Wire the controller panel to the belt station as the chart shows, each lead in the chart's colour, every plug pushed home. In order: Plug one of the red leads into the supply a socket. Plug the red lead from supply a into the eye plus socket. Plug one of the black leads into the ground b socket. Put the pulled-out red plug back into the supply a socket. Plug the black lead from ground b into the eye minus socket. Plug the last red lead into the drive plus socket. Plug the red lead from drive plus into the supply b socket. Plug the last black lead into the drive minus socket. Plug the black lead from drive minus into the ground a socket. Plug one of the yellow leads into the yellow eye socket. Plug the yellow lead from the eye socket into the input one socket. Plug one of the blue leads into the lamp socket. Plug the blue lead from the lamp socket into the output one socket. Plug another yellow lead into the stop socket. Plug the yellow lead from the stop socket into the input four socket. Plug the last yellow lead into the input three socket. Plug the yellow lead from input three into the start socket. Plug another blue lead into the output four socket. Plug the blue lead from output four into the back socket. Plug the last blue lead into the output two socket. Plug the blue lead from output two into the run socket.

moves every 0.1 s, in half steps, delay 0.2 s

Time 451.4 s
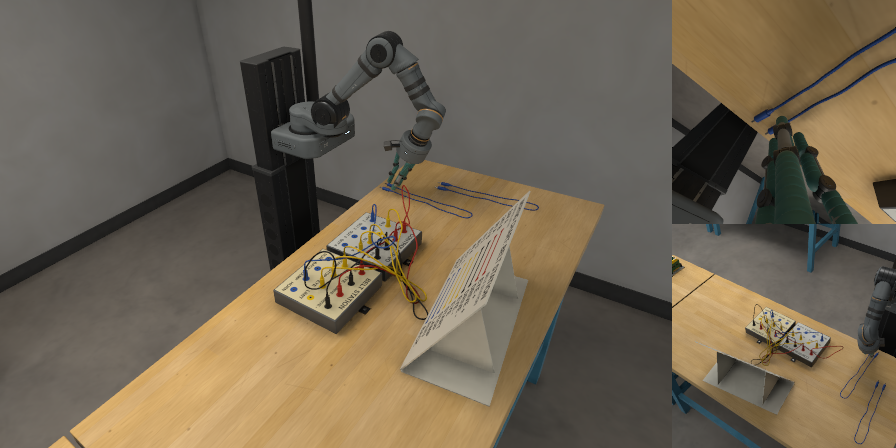C534 R540698605466590528570544444024e533585602

R486522510
R494518506
R497512501
hold
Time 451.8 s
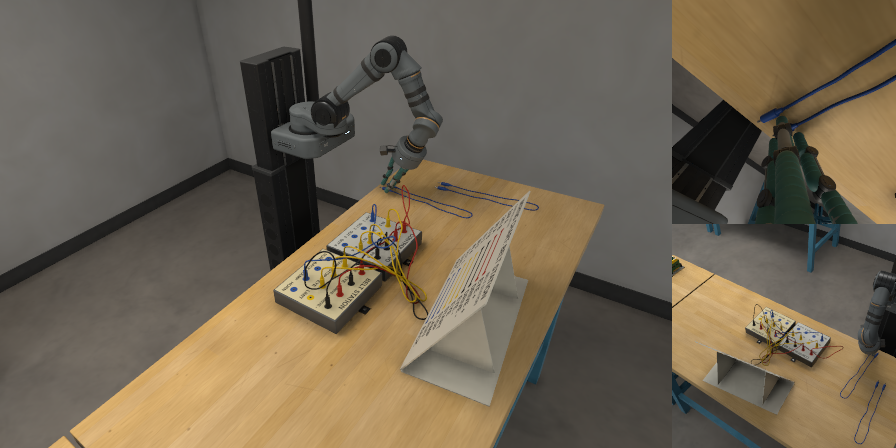C534 R536702608463588530568548445024e535588601

hold
R501504498500500500476
hold
hold
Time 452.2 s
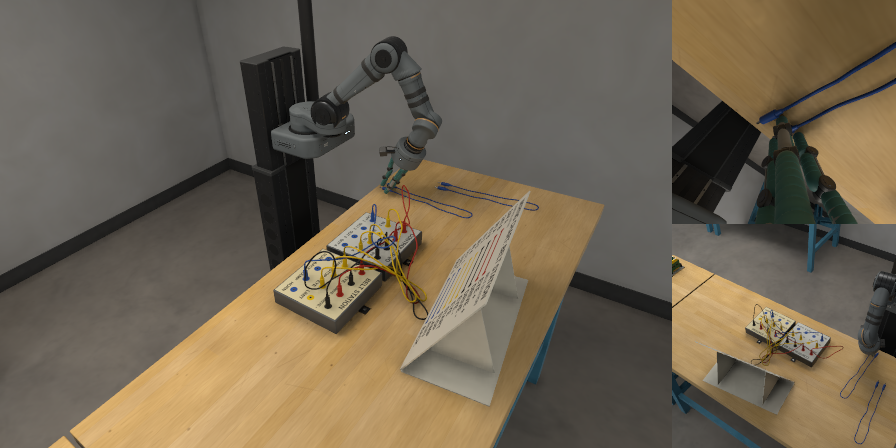C534 R536702608463588530569548445024e536588601

hold
hold
hold
hold
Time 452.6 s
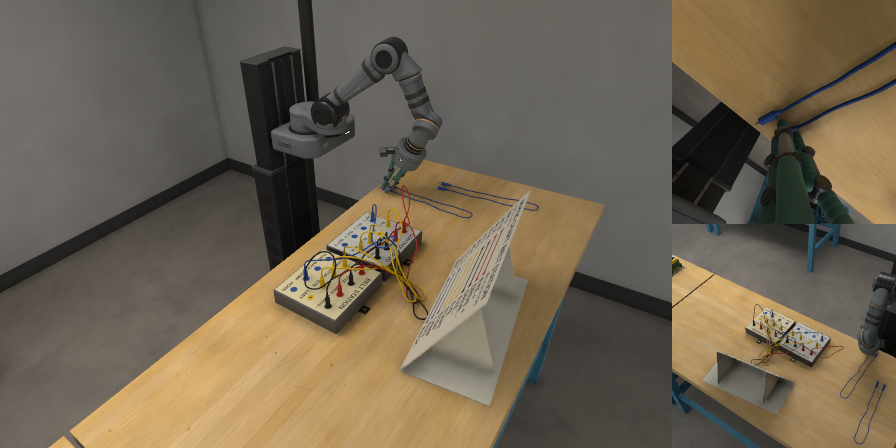C534 R536703608463588530569548445015e536588601

hold
hold
hold
R499492502499500494500
R497480501498500489500e460472507
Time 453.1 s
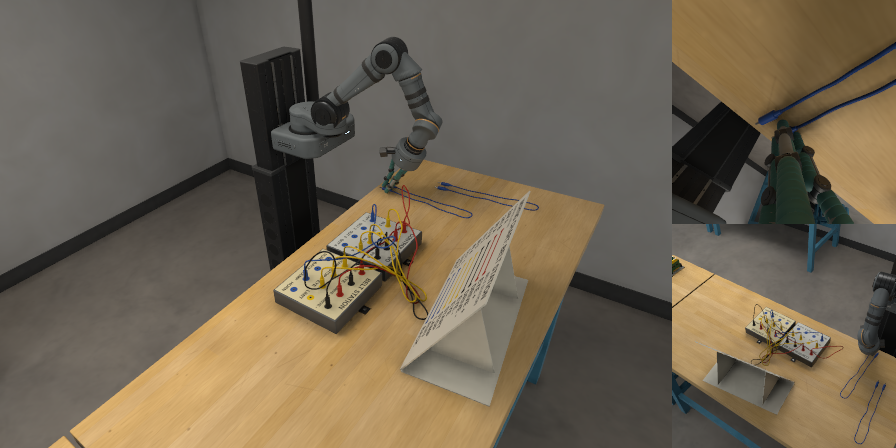C534 R536703608463588530569548445014e536588601

R498458496496500481500
R502442489496500473500
R509430475494502470500
R515422462494502470500
